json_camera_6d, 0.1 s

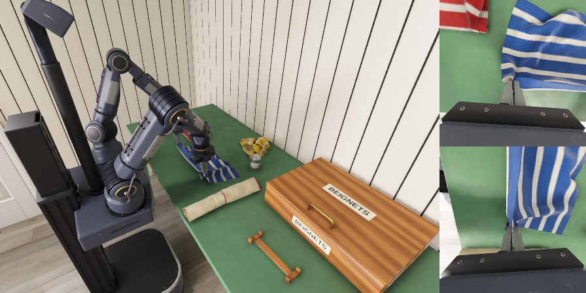R -74 111 1124, 4 82 57, 77 -39 51, 3. L -238 -31 1344, 5 82 57, 53 46 -71, 3. Base. Camera 794, -1 -84 -55
{"right": {"position": [-0.074, 0.111, 1.124], "rotation": [-0.637, -0.415, 0.650, 0.770, -0.387, 0.507], "gripper": 0.003}, "left": {"position": [-0.238, -0.031, 1.344], "rotation": [0.849, -0.330, 0.413, 0.527, 0.461, -0.714], "gripper": 0.003}, "base": [0.000, 0.000, 0.000]}

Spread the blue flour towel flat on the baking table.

{"right": {"position": [-0.086, 0.127, 1.123], "rotation": [-0.617, -0.425, 0.662, 0.786, -0.361, 0.501], "gripper": 0.004}, "left": {"position": [-0.250, -0.015, 1.344], "rotation": [0.850, -0.313, 0.424, 0.527, 0.462, -0.713], "gripper": 0.003}, "base": [0.000, 0.000, 0.000]}
